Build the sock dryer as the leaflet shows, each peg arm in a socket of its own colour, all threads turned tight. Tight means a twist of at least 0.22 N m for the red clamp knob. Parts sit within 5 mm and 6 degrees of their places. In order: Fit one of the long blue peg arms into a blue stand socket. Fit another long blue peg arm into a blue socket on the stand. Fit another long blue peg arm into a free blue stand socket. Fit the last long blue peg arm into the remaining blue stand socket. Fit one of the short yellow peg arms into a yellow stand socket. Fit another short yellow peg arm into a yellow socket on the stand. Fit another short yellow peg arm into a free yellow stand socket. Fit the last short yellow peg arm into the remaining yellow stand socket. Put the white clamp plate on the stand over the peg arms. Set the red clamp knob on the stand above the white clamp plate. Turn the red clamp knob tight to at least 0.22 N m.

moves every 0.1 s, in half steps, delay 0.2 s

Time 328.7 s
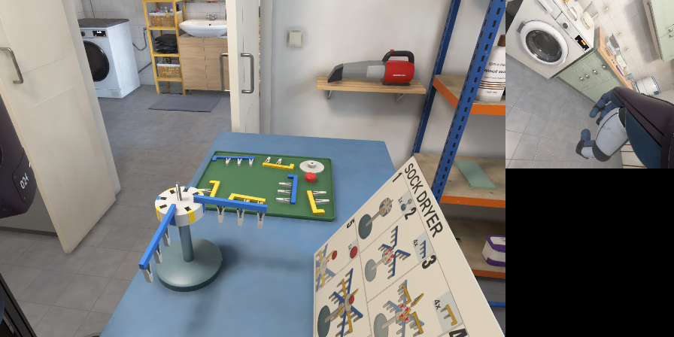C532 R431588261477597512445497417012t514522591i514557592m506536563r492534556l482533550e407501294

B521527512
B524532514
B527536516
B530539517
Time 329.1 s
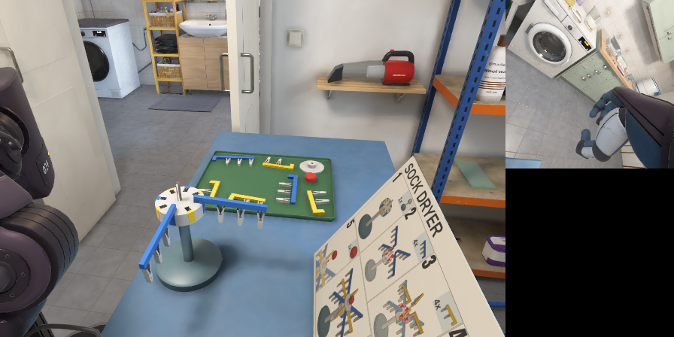C532 R439588276476597511448497415012t514522591i514557592m506536563r492534556l482533550e412500307

B533543519
B535547520
B537551522
B538552523
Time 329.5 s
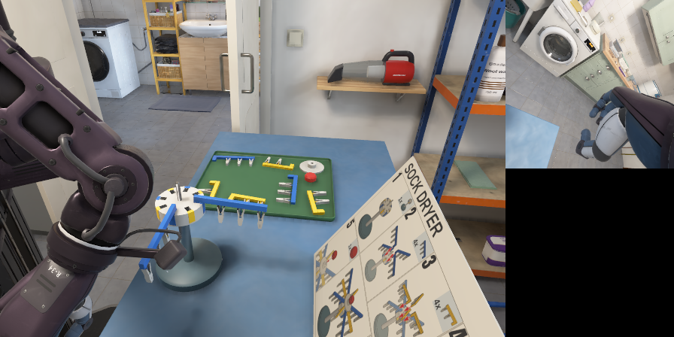C532 R449588301476597509452497412012t514522591i514557592m506536563r492534556l482533550e421500330

B541555524
B542557524
B543559525
B544559526
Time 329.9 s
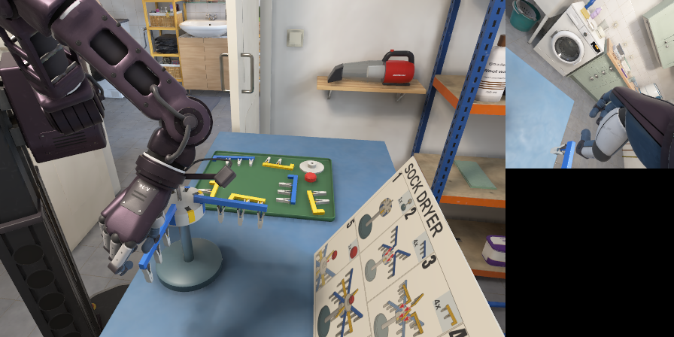C532 R461588335475597508459497409012t514522591i514557592m506536563r492534556l482533550e430500361

B545561527
R501498504 B544560526
B544560526
B545560526
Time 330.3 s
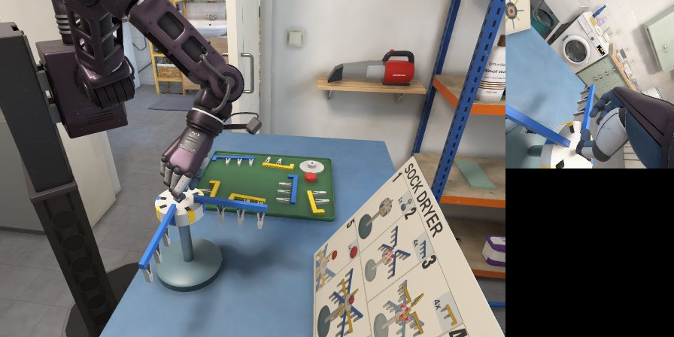C532 R472588374474597506466496406012t514522591i514557592m506536563r492534556l482533550e439501396

B543558525
B542556524
B540554524
B540553523
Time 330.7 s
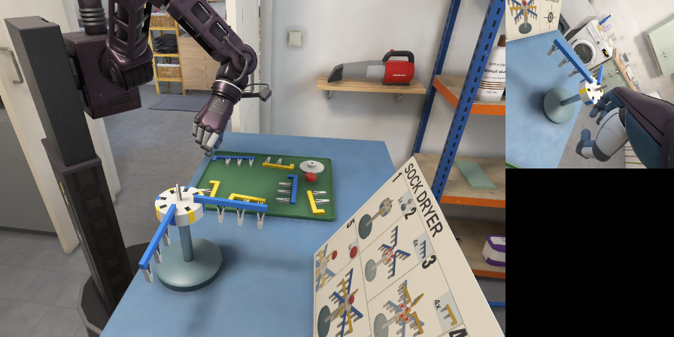C532 R479588413474597504473496404012t514522591i514557592m506536563r492534556l482533550e445501433

B537550522
B535547520
B532543519
B530539517
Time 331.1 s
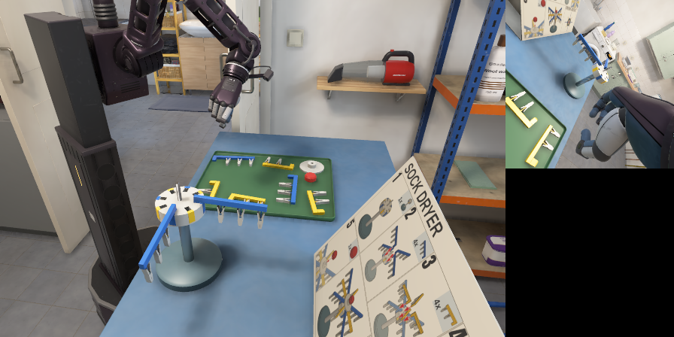C532 R483588448474597502480496402012t514522591i514557592m506536563r492534556l482533550e448501466

B527536516
B523531513
B521527512
B517522510
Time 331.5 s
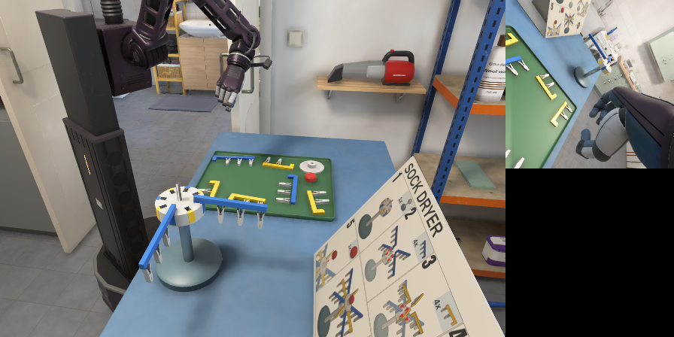C532 R484588473474597501484496401012t514522591i514557592m506536563r492534556l482533550e448501491

B513518508
B510513505
B506508503
hold
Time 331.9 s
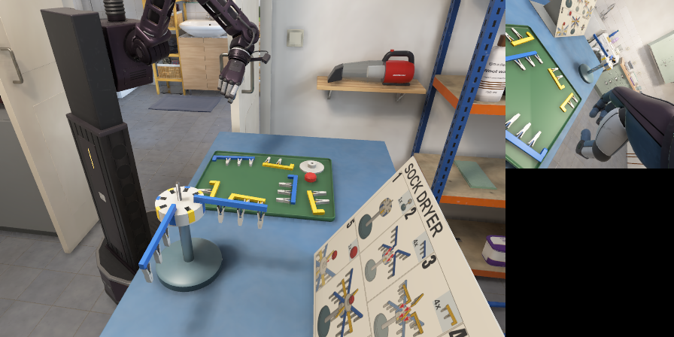C532 R485588487474597500487496401012t514522591i514557592m506536563r492534556l482533550e448501505

hold
R498502499
R497512503
R498528508
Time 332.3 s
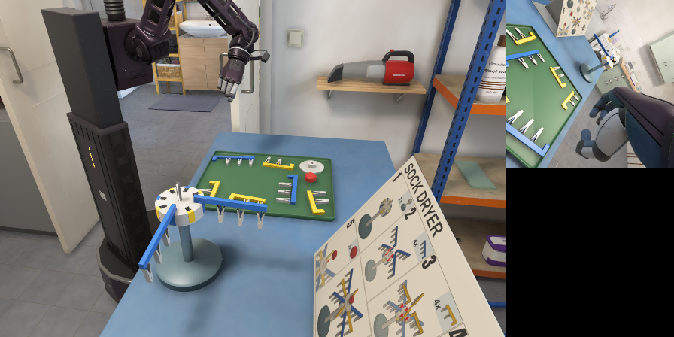C532 R484588489474597500487497401012t514522591i514557592m506536563r492534556l482533550e448501508

R500558508500498500500
R500588508500496500500
R500614508
R499624510500496500500
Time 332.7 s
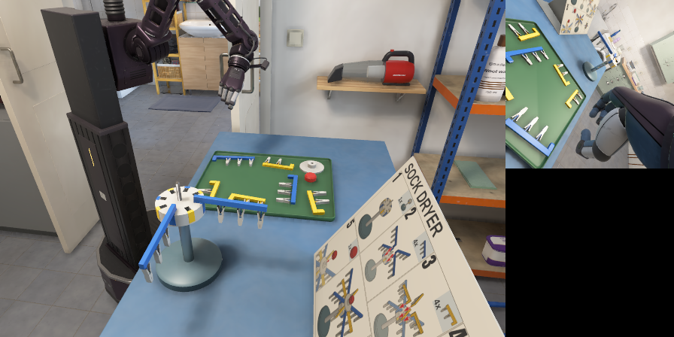C532 R484596490474597500488497401012t514522591i514557592m506536563r492534556l482533550e451503507

R498618512
R499602510501496498500
R498576508
R498548506
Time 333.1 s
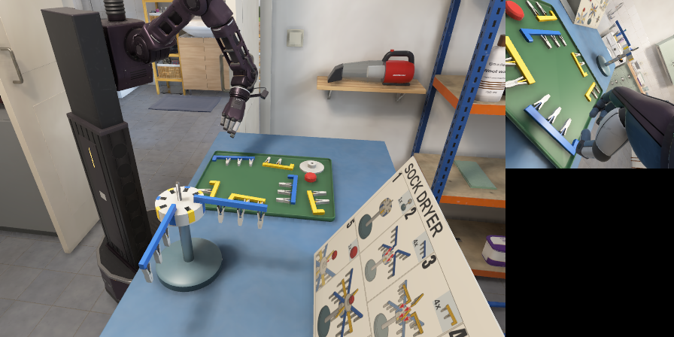C532 R484620491473596499491497401012t514522591i514557592m506536563r492534556l482533550e465517505

R499522504
hold
hold
hold
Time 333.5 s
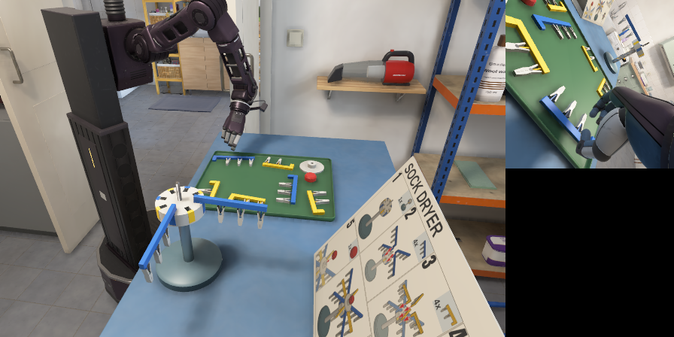C532 R484629492474597499491497400012t514522591i514557592m506536563r492534556l482533550e470527503

hold
hold
hold
R499498504
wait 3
R504506493509500499500
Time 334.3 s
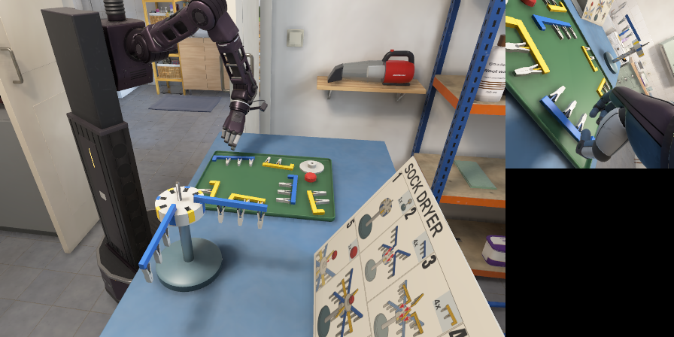C532 R484629492474597499492497400012t514522591i514557592m506536563r492534556l482533550e470527503

R511514485517500499500
R518526476526502498500
R519536474530500497500
R514534481522500496500
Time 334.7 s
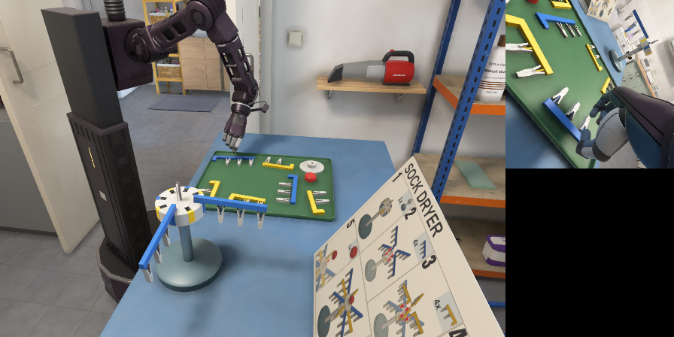C532 R486631490474596507491505400012t514522591i514557592m506536563r492534556l482533550e469527502

R507526492
R502512501
R499504504500500500500
hold
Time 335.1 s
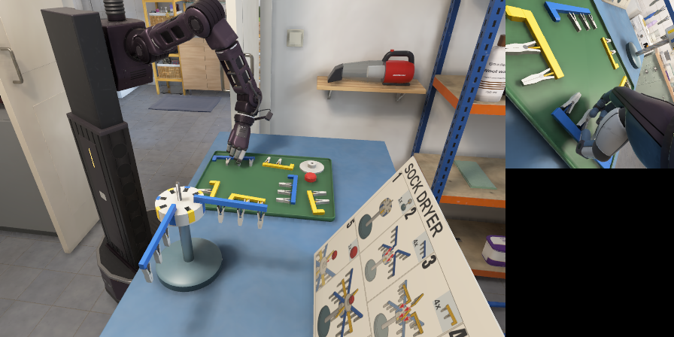C532 R489637487476595519491517402012t514522591i514556591m506536563r492534556l482533550e469531498

hold
R498502499
R499502491i500501501
R498500480
R496500474i499503502
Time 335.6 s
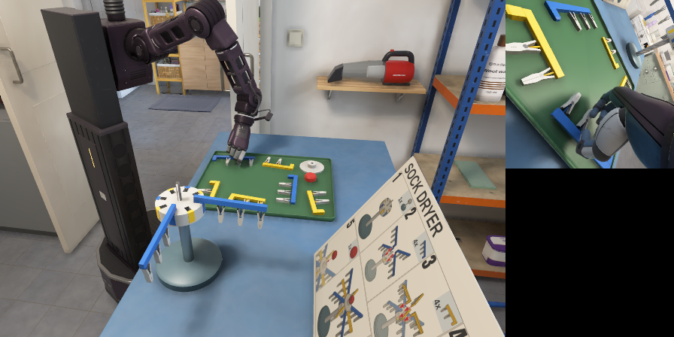C532 R488637487476595519491518402011t514522591i515555590m506536563r492534556l482533550e469531498

R495500475
R495502484
Ri499503502
Ri499504502
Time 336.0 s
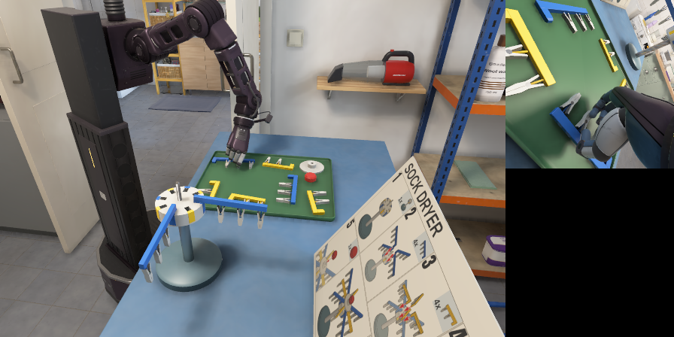C532 R488637482476595519491518402011t514522591i514555591m506536563r492534556l482533550e468531498

hold
hold
R497492501
R497482503497500501500i499504502
R491486514487504502500
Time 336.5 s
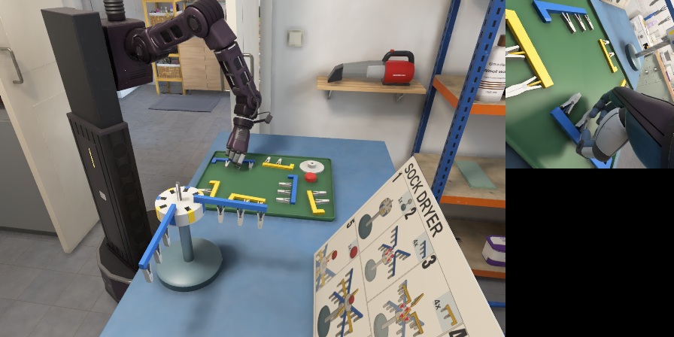C532 R488637482476595519491517402012t514522591i514556591m506536563r492534556l482533550e468531498

R483496526476506503500i500498499
R479512533472506504500
R482522530474506504500
R488528519482504503500i500499499
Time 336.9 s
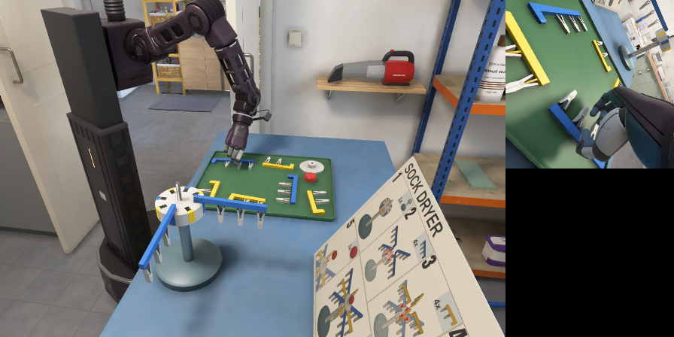C532 R486635483475596512489510401013t514522591i514559593m506536563r492534556l482533550e469530499

R495526509
R497516501
hold
hold
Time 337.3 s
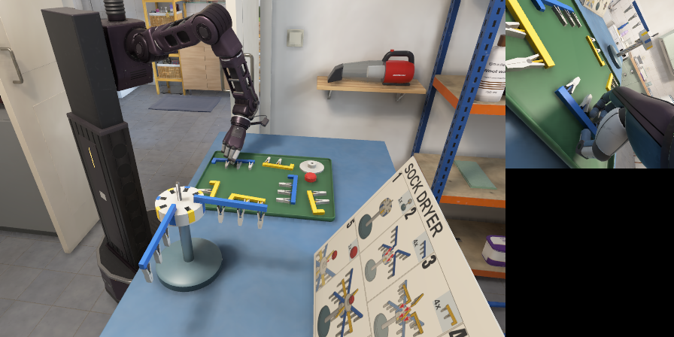C532 R484640487473596500486496401012t514522590i514557591m506536563r492534556l482533550e473536500

Rt501504501i500496501
R499504502
R499502502
Ri500496501
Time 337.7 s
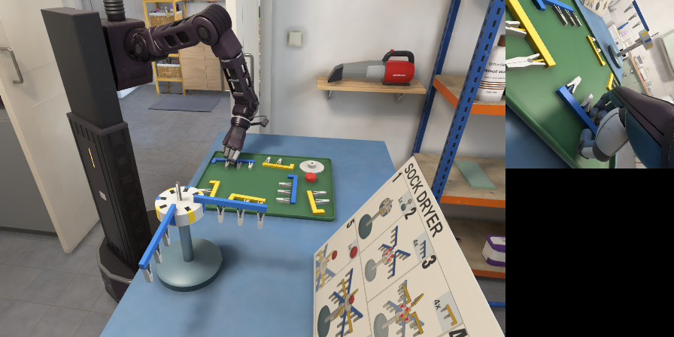C532 R484640487474597500486496401010t513523590i514556591m506536563r492534556l482533550e473537500

Rt501502500i501495500
Rt501497500
R499502504i500495500
Ri500496501
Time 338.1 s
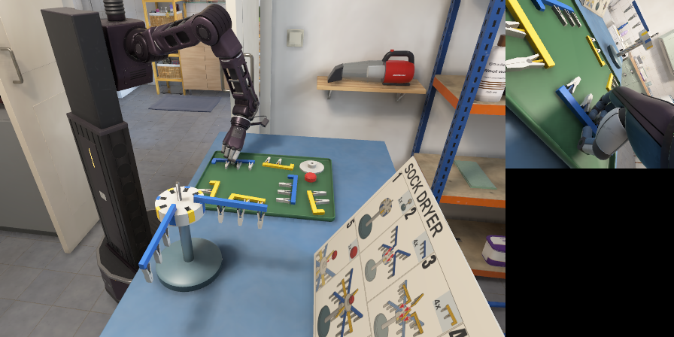C532 R484640487474596500486496401005t514527590i515551591m506536563r492534556l482533550e473536500

Ri500496501
Ri501496501
Ri501496501
Rt500502500i500499500
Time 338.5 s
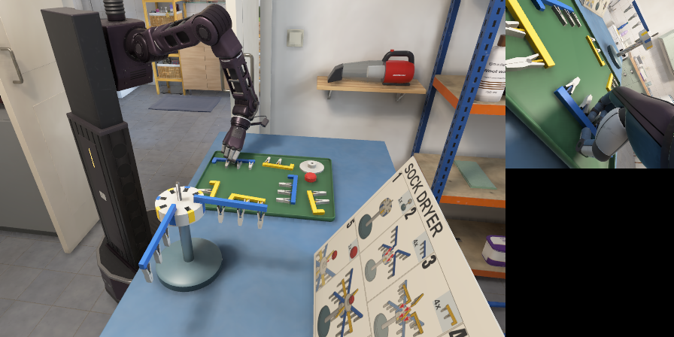C532 R484640487474596500486496401006t515523590i516546591m506536563r492534556l482533550e473536500

Rt500506498i500498498m500500498r500500498l501500499
Rt501509497i501495496m500500497l501500498
Ri501494496r500500497
Rt501507497i502491496m500500497l501500498
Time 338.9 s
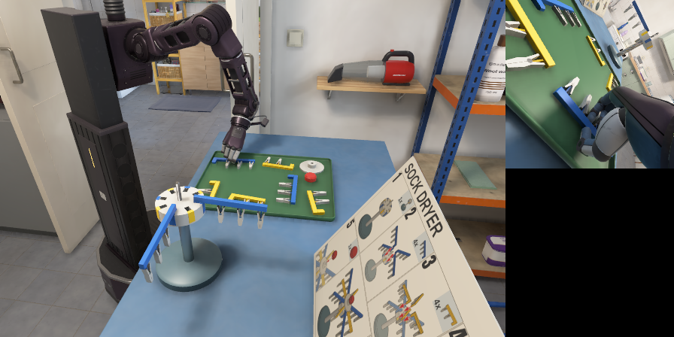C532 R484640487474596500486496401004t515525590i516546591m506536562r492534555l482533549e473536500

Rm500500497r500500498l501500498
Rr500500498
Rm500500497r500500498l500500498
R501502503
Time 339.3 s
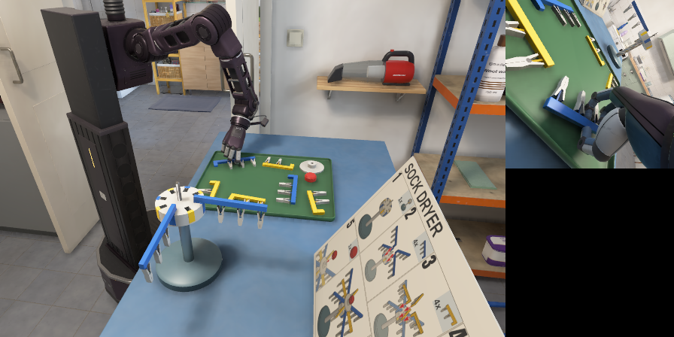C532 R484639487474596500486496401003t514526590i522545591m506536558r492534552l483533547e473536500

R499496502t503508496m500500497r500500498l500500498
R499486502
R497458497498494499500t503506497r500500498l500501498
R495430490496486501500t503503498i494496497m500501499
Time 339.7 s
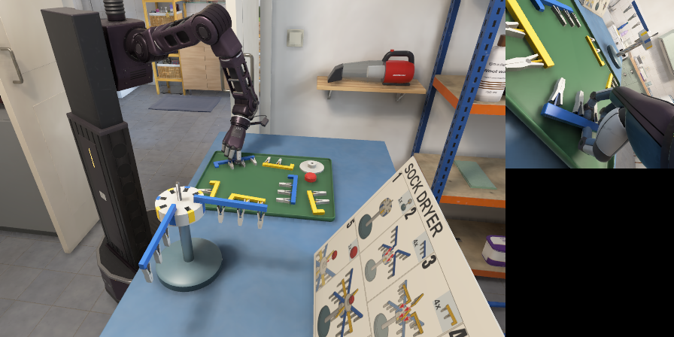C532 R484639487474596500486496401002t513526591i522545591m506536555r492533550l483533545e473536500

R489404476489470501500r499501499
R484390457482454503500i496496497m500501500l500501500
R477384438476434509500t501502499i500496498r499502500
R474386429472420516500t500503498i501495498
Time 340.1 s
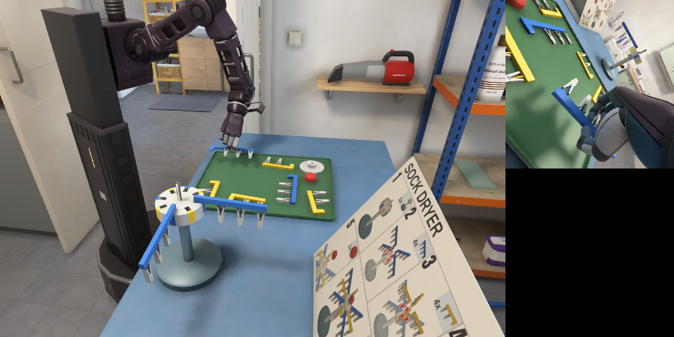C532 R483624483474596492500491400004t516526591i515546592m506537553r492534548l482534543e469524503

R472390424469414526500t500504498i501494497r500501499
R472402428471418531500t500505497m500500499r500501499
R478428443478436529500t500506497i501493496l500500499
R485454462485458522500t500507496i502492495r500501499e472476510
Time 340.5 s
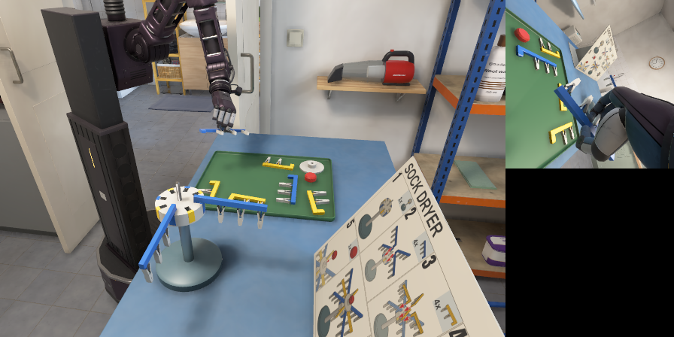C532 R478602467476588460553477419004t516526590i516546592m506538554r491535548l482535544e458506511

R494468473486468519500e533494554
R493472475488472519500e574508584
R492472479488472519500t500507497i499491495e571516575
R487464467485464527500e535510536
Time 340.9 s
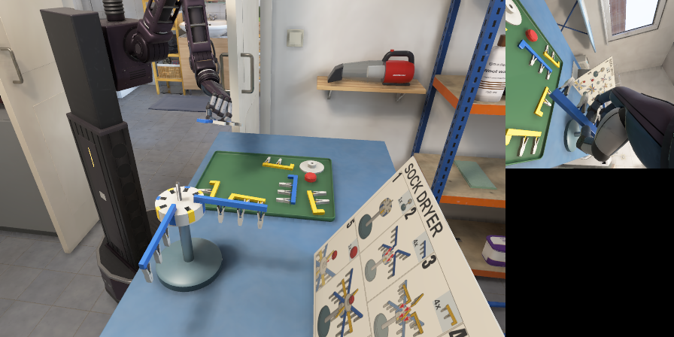C532 R475592458478579443579480442003t516526590i519546592m506538553r491536547l482535543e453499516

R479454447480448544500e502500501
R474452431475436559500e483494480
R472458428474434569500e479498468
R474468429473438573500e486504466
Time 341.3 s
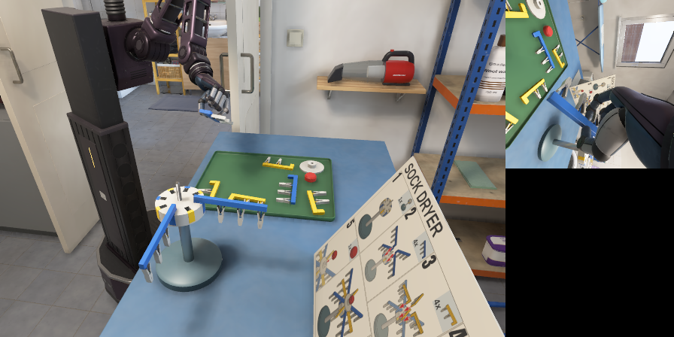C532 R473584449479566428595496469003t515526590i519546592m506538553r491536547l482535543e461501526

R475476431474444576500e498512468
R474486431473446580500e513526466
R474496431474448584500e529540469
R475504431472454588500t502507497i498491494
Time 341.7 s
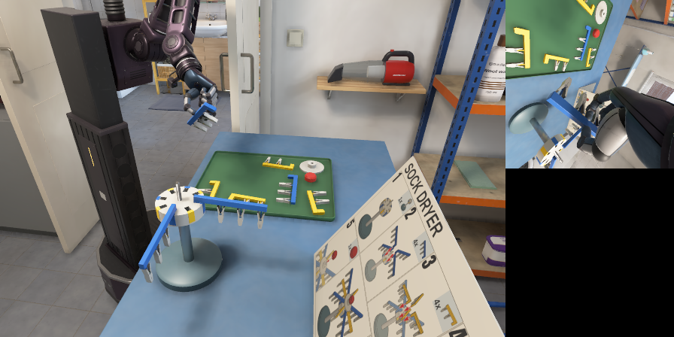C532 R468577433486542410590543506003t515526590i519546592m506538553r491536547l482535543e458501519

R475510431474458588500
R477514438475464585500
R478514443477468579500e548574475
R481512454481476565500e540568479
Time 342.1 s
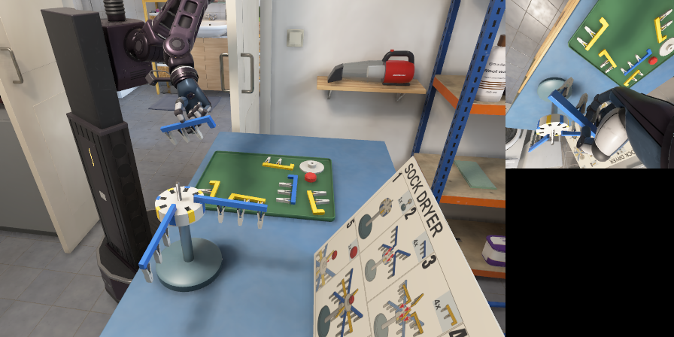C532 R463578418498520402545588517003t516526590i519546592m506538553r491536547l482535543e465510513

R487508469487484546500e526550485
R492504485492492527500
Rt502504498i498494496
R499500502t501502499i498496497
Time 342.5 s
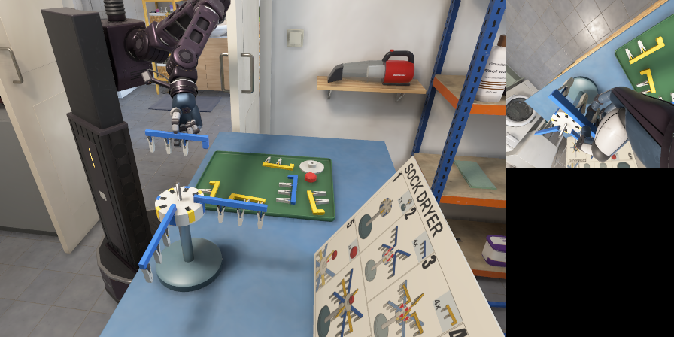C532 R460580409508509401504599510003t516526590i519546592m506538553r491536547l482535543e472522509

Rm500500501r500500501l500500501
Ri500496498r500499501
hold
hold
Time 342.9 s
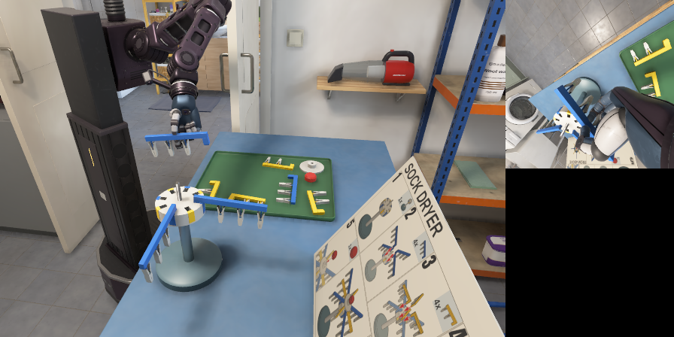C532 R460580409508508401502600509004t517526591i516546592m506538553r492536548l482535543e473524509

hold
R499498504500498500500
R498498506
hold
Rt499502499m500500501l501500501
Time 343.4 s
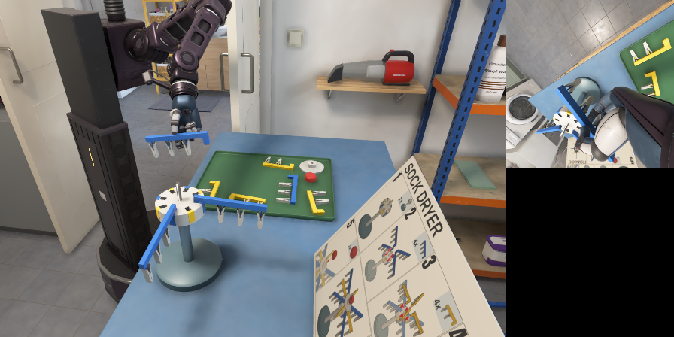C532 R460580409509508401502600509004t517526591i516546592m506538554r492535548l482535544e473524509

hold
hold
R494500494499502502500
R485500481498502506500
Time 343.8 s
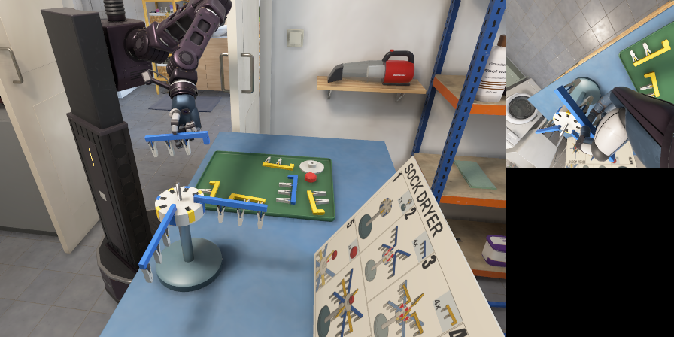C532 R460580409509509401502600509004t516526591i516546592m506537554r492535548l482535544e473524509

R473500460497504510500
R464498442496504511500
R455498429496504513500
R456498427495504515500t499503498i501495497e494582446
